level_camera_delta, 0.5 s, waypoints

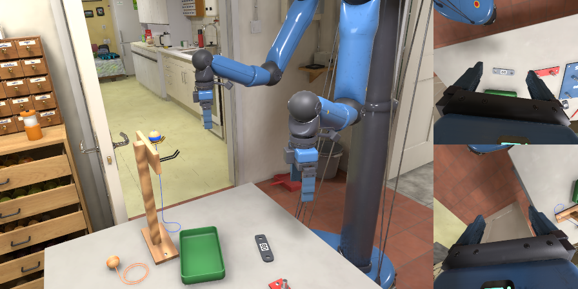R -60 394 1137, 0 100 0, 6 0 -100, 94. L 196 459 745, 0 100 0, 6 0 -100, 94. Base. Camera 652, -3 40 92, 100 7 0

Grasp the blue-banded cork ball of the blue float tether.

R502499501500500500500 L502499501500500500500 B499500500
